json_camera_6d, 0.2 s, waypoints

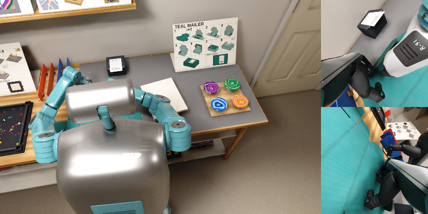R -346 -56 1370, 9 29 95, -97 -18 15, 31, tips 16 16 107, 16 80 107, 6 43 74. L -432 -84 1340, -1 76 65, -6 64 -76, 30, tips 16 -16 107, 16 -78 107, 6 -43 74. Base. Camera 1887, 0 -58 -82
{"right": {"position": [-0.346, -0.056, 1.370], "rotation": [-0.210, 0.942, -0.263, -0.973, -0.176, 0.148], "gripper": 0.031, "thumb": [0.016, 0.016, 0.107], "index": [0.016, 0.080, 0.107], "middle": [0.006, 0.043, 0.074]}, "left": {"position": [-0.432, -0.084, 1.340], "rotation": [0.998, 0.045, -0.037, -0.057, 0.645, -0.762], "gripper": 0.030, "thumb": [0.016, -0.016, 0.107], "index": [0.016, -0.078, 0.107], "middle": [0.006, -0.043, 0.074]}, "base": [0.000, 0.000, 0.000]}

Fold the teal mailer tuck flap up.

{"right": {"position": [-0.344, -0.049, 1.382], "rotation": [-0.204, 0.942, -0.267, -0.970, -0.159, 0.182], "gripper": 0.038, "thumb": [0.015, 0.015, 0.107], "index": [0.015, 0.092, 0.112], "middle": [0.006, 0.044, 0.075]}, "left": {"position": [-0.435, -0.077, 1.342], "rotation": [0.998, 0.044, -0.038, -0.058, 0.637, -0.769], "gripper": 0.029, "thumb": [0.016, -0.015, 0.107], "index": [0.016, -0.075, 0.106], "middle": [0.006, -0.043, 0.074]}, "base": [0.000, 0.000, 0.000]}
